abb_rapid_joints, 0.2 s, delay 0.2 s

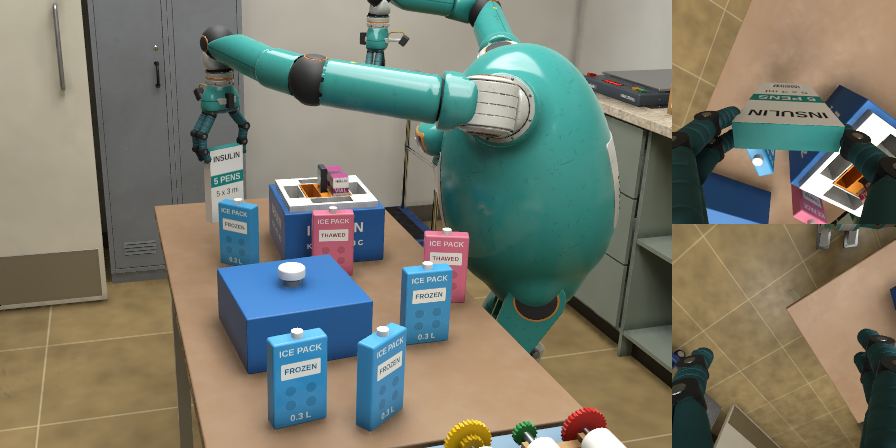R joints 87 102 -58 111 110 -99 -56, 371 -400 1097, 0 0 -100, 0 100 0, 126, tips 0 -75 146, 12 74 147, -12 74 147. L joints 103 33 -70 49 -88 97 -84, 609 108 1025, 0 0 -100, -54 -84 0, 83, tips 0 53 145, 12 -47 147, -12 -47 147. Torso joints 472. Base. Camera -54 1754 1504, 22 -91 -34, -97 -24 1
T_ROB_R: MoveAbsJ [86.9,102.1,-58.3,111.4,110.4,-98.6,-56.4], vmax, fine, tool0;
T_ROB_R: g_MoveTo 126.1;
T_ROB_R: Set_thumb [0.0,-74.9,145.6];
T_ROB_R: Set_index [11.5,73.7,146.7];
T_ROB_R: Set_middle [-11.5,73.7,146.7];
T_ROB_L: MoveAbsJ [103.0,32.5,-70.0,48.7,-88.1,97.0,-84.3], vmax, fine, tool0;
T_ROB_L: g_MoveTo 83.0;
T_ROB_L: Set_thumb [0.0,53.5,145.4];
T_ROB_L: Set_index [11.5,-46.7,146.6];
T_ROB_L: Set_middle [-11.5,-46.6,146.5];
Set_torso [472.5];
Set_base [0.0,0.0,0.0];

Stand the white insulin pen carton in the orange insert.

T_ROB_R: MoveAbsJ [86.9,102.1,-58.3,111.4,110.4,-98.6,-56.3], vmax, fine, tool0;
T_ROB_L: MoveAbsJ [109.0,37.5,-67.2,57.8,-83.4,104.7,-65.0], vmax, fine, tool0;
T_ROB_L: g_MoveTo 68.0;
T_ROB_L: Set_thumb [0.0,37.3,144.9];
T_ROB_L: Set_index [11.5,-34.5,145.7];
T_ROB_L: Set_middle [-11.5,-33.0,145.7];
